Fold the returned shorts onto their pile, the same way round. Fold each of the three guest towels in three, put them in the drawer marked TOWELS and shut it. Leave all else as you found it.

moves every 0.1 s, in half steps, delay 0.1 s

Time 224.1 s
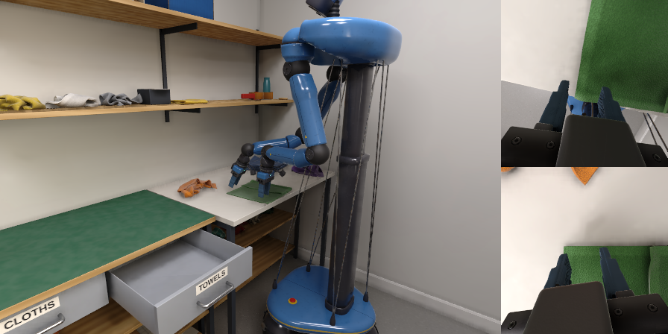C515 R475638657462591517542500591042e574565660 L519639620491599505557501582042e570567553

R486520485 L510518505
R497504495 L504506502
hold
hold
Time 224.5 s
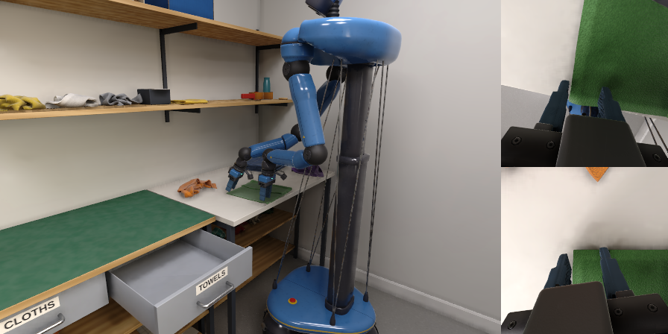C515 R472642655462591517542500591042e568561658 L520643620491599505557500582042e568568552

R500500500
hold
R499502498 L499502498
R502506499 L501508497
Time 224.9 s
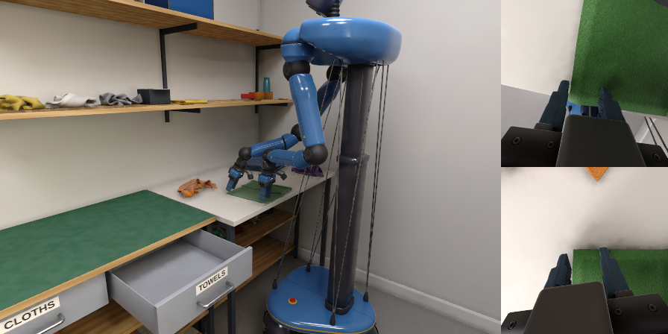C515 R472642655462591517542500591042e568561658 L520643621491599506557500582042e569568552

R503510498 L502512496
R503512498 L503512498
R502510499 L502512499
R502510499 L499514498
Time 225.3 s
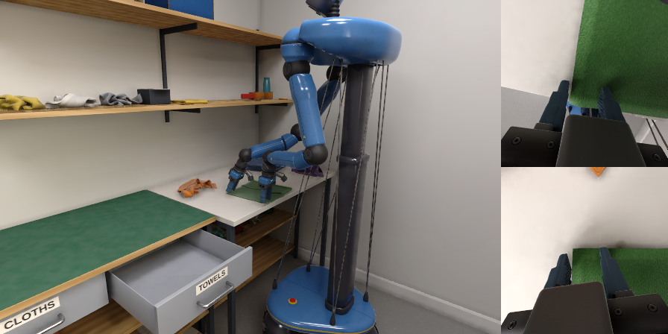C515 R472644654462591517542500591042e567561658 L521646620491599505557500582042e569568552

R502510499 L501510497
hold
hold
L500502500
hold
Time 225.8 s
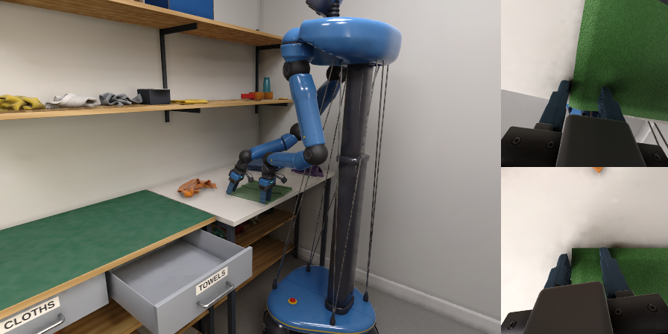C515 R472646654462591517542500591042e566560657 L521647620491599506557500582042e569568552

hold
R498502501
R498504501 L500504500
R498504501
R499502503500500500496 L500502500500500500495
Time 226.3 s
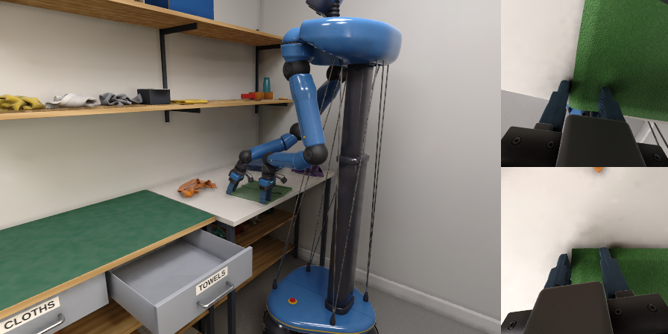C515 R472646654462591517542500591042e566560657 L521647620492599506557500582042e569568552

R500504504 L501504502
R500504504500500500490 L502504503498500501490
R500504504500500500490 L502504503498500501490
R502504506 L502504503499500498490
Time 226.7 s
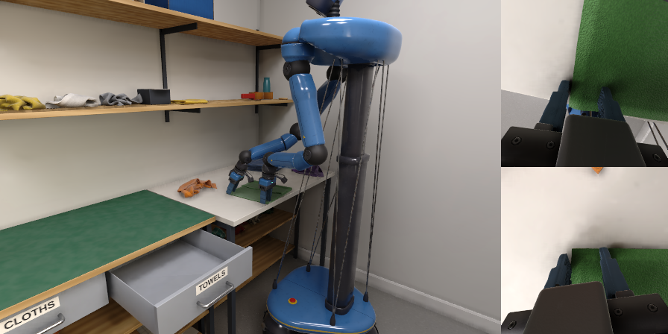C515 R472646654462591517542500591038e566560658 L521647620491599506557500582037e568568552

R503504505500500500497 L501504502499500498497
R502506506500500500493 L501504502498500501493
L502504503
R502506503500500500497 L502506503500500500490
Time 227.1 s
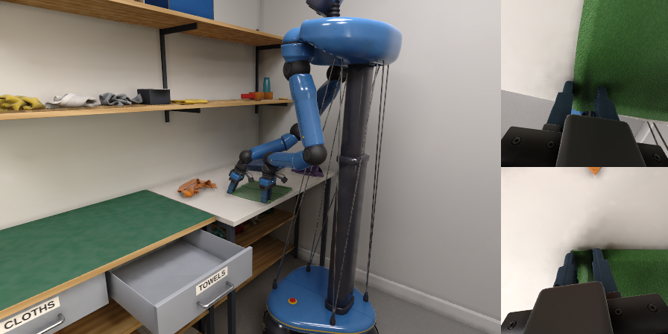C515 R472646655462591517542500591024e566560658 L521647621491599505557500582025e568568553

R502506506 L501504502
R502508506500500500496 L501504502500500500496
R503508505 L502504503
R503506505500500500496 L502504503498500501497
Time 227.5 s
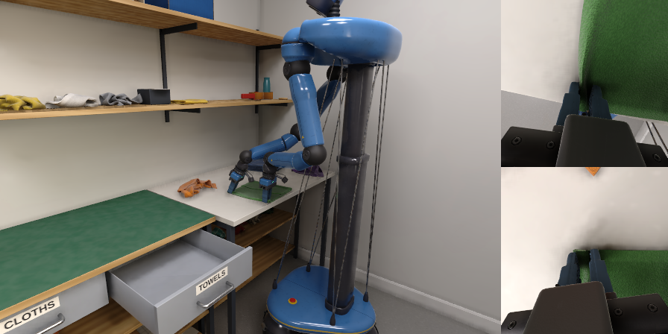C515 R473646656462591517542500591017e567560658 L522647621492599506557500582017e567568552

R503508508 L502506503
R503508508499500498493 L501506502499500498493
R504506507499500498493 L502504503499500498493
R503508505500500500495
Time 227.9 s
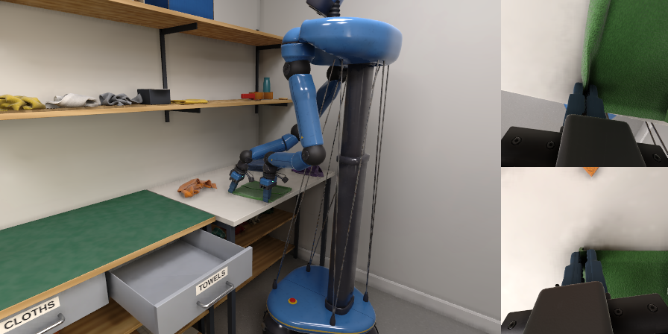C515 R473646657462591517542501591009e567561659 L522647622492599505557500582006e566568552

R502508503502500499495
R502508503
hold
hold
R505486511497502499500 L503484505
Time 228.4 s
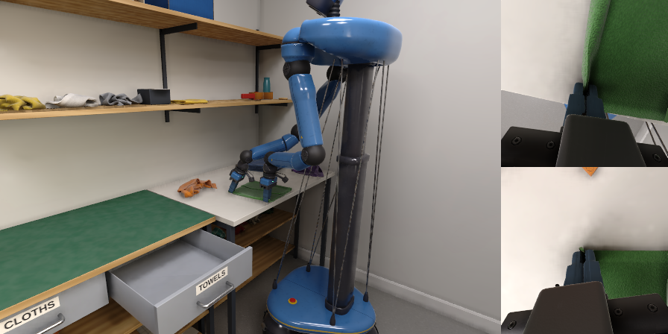C515 R473646657462591517541500591005e568561659 L522647622491599505557501582006e566568552

R510464515493504500500 L508462512497500499500
R507452515491504501500 L510450515496500500500
R510450515493504500500 L513450516
R516454521496504500500 L517454522497500499500
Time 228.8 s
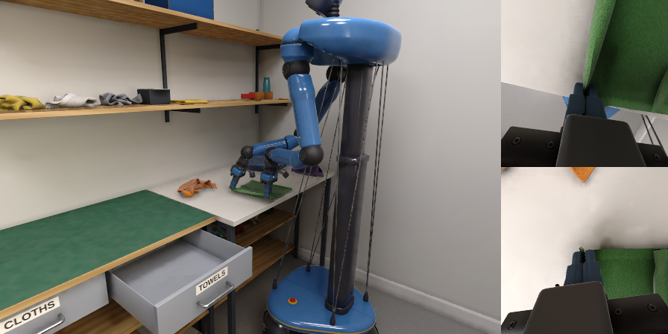C515 R475640659462591514543504590005e573564661 L523641624491600503557502582006e564568552

R520462527496504500500 L520460527497500499500
R521464532493504500500 L521464532497500499500
R523466535493504500500 L523466535496500498500
R525474539494504502500 L525472539494500499500
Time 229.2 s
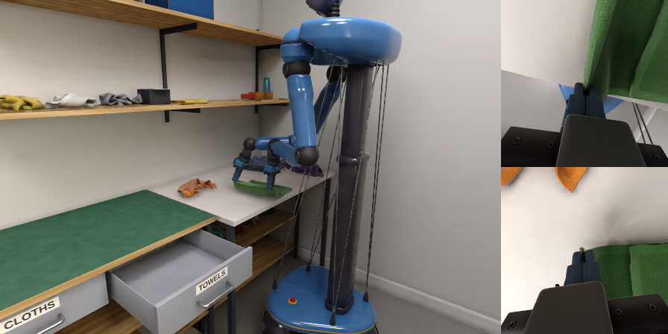C515 R479630665463592511546508588005e580568664 L528631630491600502557504582006e558570553

R529482541494504502500 L527480542
R530484543493504500500 L531484544497500499500
R530486543494504499500 L531484544497500499500
R530494543494504499500 L530494543497500499500
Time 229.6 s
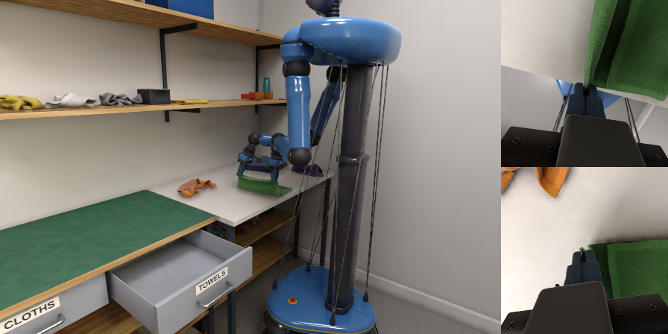C515 R485625674462592507548513587005e587570667 L534626639491600499557506582006e552572561

R527504542494504502500 L529504541497500499500
R529510541494504502500 L530508543497500499500
R529510541493504500500 L530508543497500499500
R526516536494504499500 L524516537497502499500
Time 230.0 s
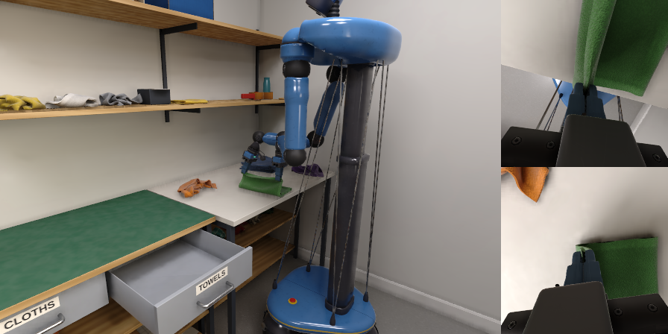C515 R491626683462592504551517585005e593572670 L540626649491600496557508582006e549574571

R522524531496504500500 L521524532497502499500
R520528527494504502500 L520526527497500499500
R519528526493504500500 L519528526
R514534522494504499500 L514534522499500498500
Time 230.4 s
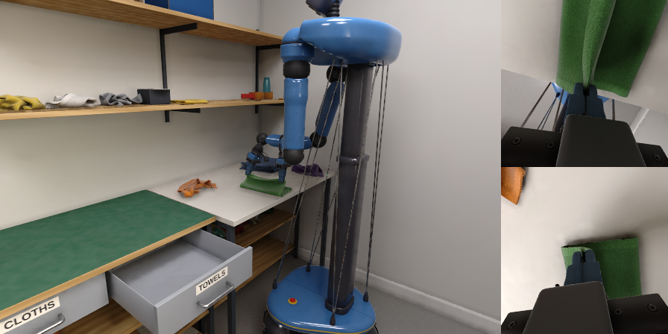C515 R497631691462593501553521582005e597573671 L545631656491599494557510581006e549575580

R510540515496504500500 L510540515496500498500
R508542512494504502500 L508544512
R508540509493502500500 L507540510497500499500
R504524507 L505524504
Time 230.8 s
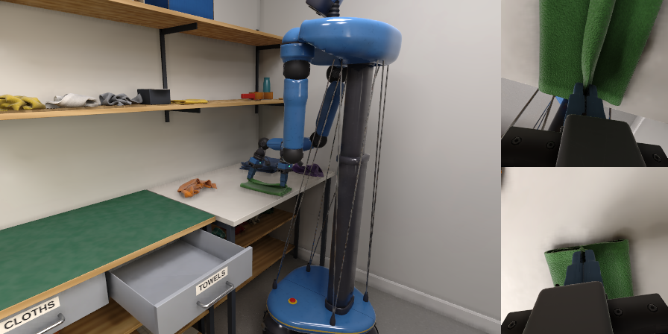C515 R499639695462593498555525580005e597573672 L548640660492599491557512581006e549575586

hold
hold
R501500497 L500498500
R501500497500500500517 L500500500500500500516
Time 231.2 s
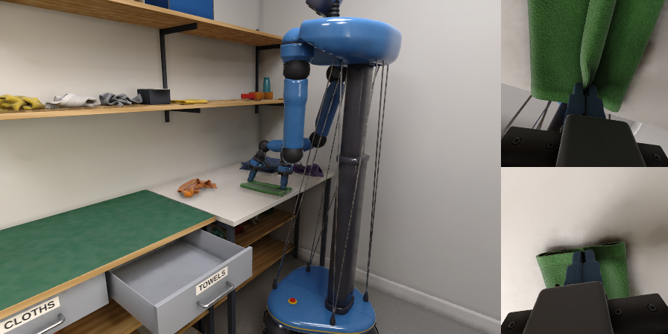C515 R500642696462593496556526579005e596573673 L549643661492599491557512581006e549575587

R501500502 L501500502502500499500
L502498503503500498500
R502498503 L502498503503500498500
R502498503 L502498503505500497500
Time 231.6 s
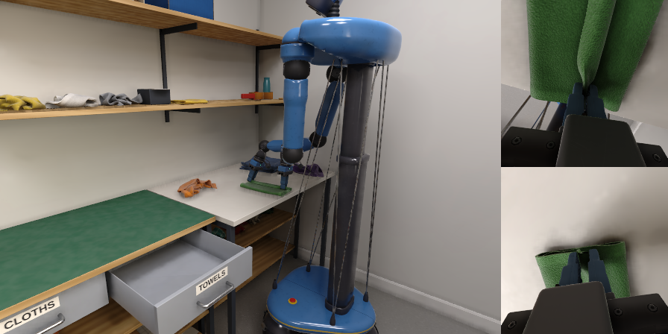C515 R500642696463593496556526579022e597573673 L549643661493599492557511581014e549575587

R506498506500500496500 L504498507507500496500
R509496511499498491500 L508498512507500496500
R511496517499498491500 L510498515507500496500
R513498520501500490500 L511496517506500494500
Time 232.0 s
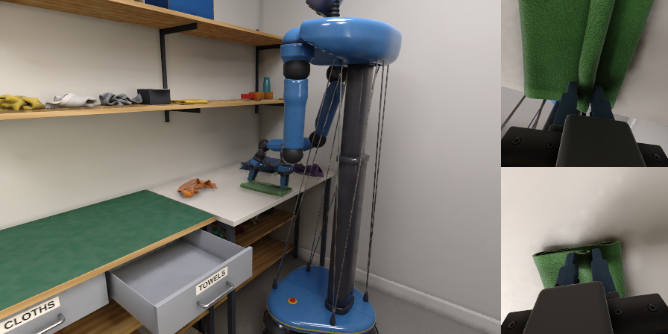C515 R501642697465594496556524579022e596572674 L550642663496600496558506581022e549575586

R513498520502498489500 L512496518506500494500
R512496518502498489500 L513496520506500494500
R515496519502500489500 L512496518504500495500
R514496517501500490534 L511494517504500495534
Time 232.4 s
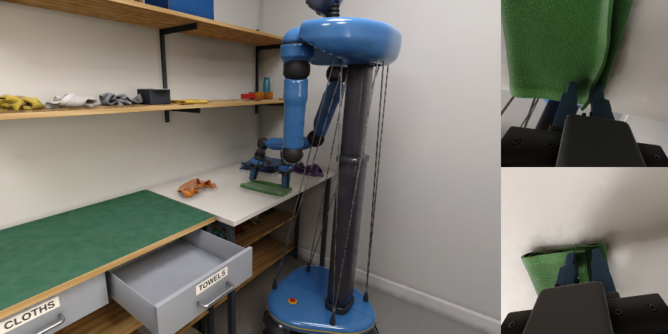C515 R504641701473596496557519580022e593572675 L553642667500600501558500582022e549575587

R505494504499498491500 L502494506
R497492488499498491500 L492492495498500501500
R494492480499498491500 L490492488497500502500
R495492482497498492500 L491492489497500502500
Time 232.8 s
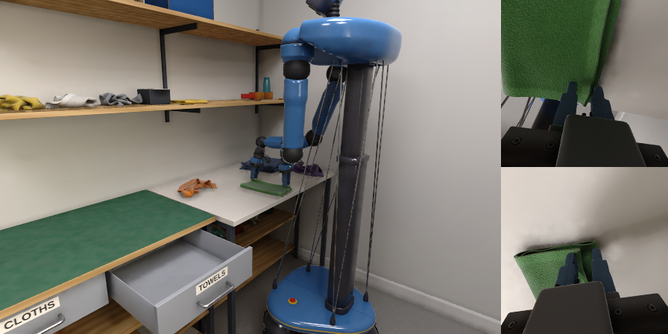C515 R505640702480598496557515581024e591571676 L553640669502600502558498582022e549575588

L496496493
R498498497499500498500 L499498498
R500500500
hold
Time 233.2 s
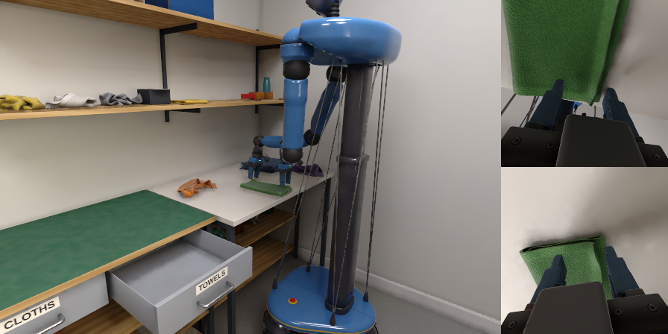C515 R505639700484599495557514581056e589570676 L552639667501600500558499582056e549575587

hold
hold
R502506499 L501506502
R502514499499500498500 L501510502
